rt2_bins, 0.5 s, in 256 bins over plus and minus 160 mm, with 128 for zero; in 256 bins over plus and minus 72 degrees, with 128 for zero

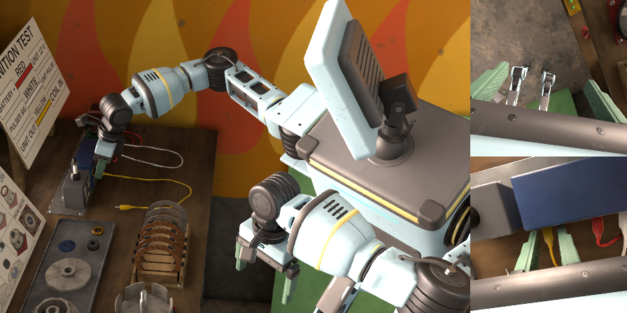R 331 -726 871, 17 -19 -97, -73 -68 0, 26. L 431 -39 1033, 0 0 -100, 0 -100 0, 110. Base. Camera 1122 470 1902, -62 -55 -56, -69 72 7

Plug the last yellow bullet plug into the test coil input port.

0 126 141 145 128 128 131 195 128 128 128 128 128 128 0 128 128 128
